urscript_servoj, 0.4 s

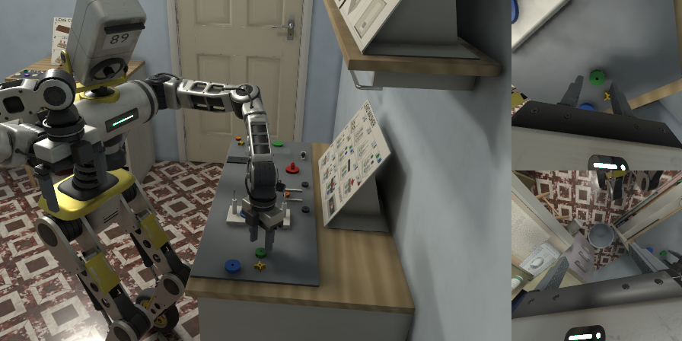R joints -3 115 36 124 -50 100 -133, 278 -292 1080, 0 0 -100, 0 100 0, 110. L joints 95 10 -112 69 -77 72 125, 517 42 812, 0 0 -100, 94 -34 0, 48. Torso joints 336. Base. Camera 922 -747 1539, -41 76 -50, 87 49 2
servoj([-0.0457, 2.0149, 0.6289, 2.1650, -0.8758, 1.7404, -2.3285]) # right
rq_move(0) # right
servoj([1.6532, 0.1799, -1.9622, 1.1982, -1.3454, 1.2534, 2.1900]) # left
rq_move(143) # left
set_torso([0.336])
set_base([0.000, 0.000, 0.0000])

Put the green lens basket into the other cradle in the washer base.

servoj([1.6342, 0.1771, -1.9699, 1.1912, -1.3576, 1.2351, 2.1882]) # left
set_base([0.000, 0.000, -0.0005])
